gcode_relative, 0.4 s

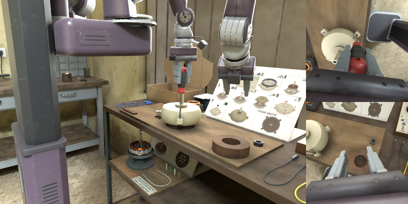R 388 -293 221, 58 28 -76, 45 -89 2, 46. L 353 -77 227, 0 0 -100, -99 11 0, 32. Base. Camera -242 -705 352, 57 78 -24, 81 -59 1

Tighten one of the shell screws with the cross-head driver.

T2 G91 G1 X-0.2 Y1.2 Z-0.1 A-0.6 B0.2 C-51.1 S22.5
